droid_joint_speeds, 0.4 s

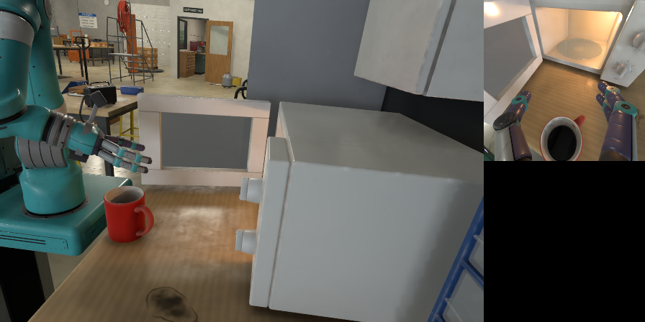R joints 67 -7 145 -81 -90 157, 328 -89 184, 83 40 -38, 45 -89 4, 93, tips 0 -55 123, 10 53 124, -10 53 124. Torso joints 532. Camera 558 -603 398, -5 93 -37, 99 9 8

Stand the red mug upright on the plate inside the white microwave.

[0.77, 0.64, -0.01, -0.30, -0.51, -0.50, 0.03, 0.000, -0.005, 0.000, 0.000, 0.004, 0.000, 0.000, 0.007, 0.000, 0.000]
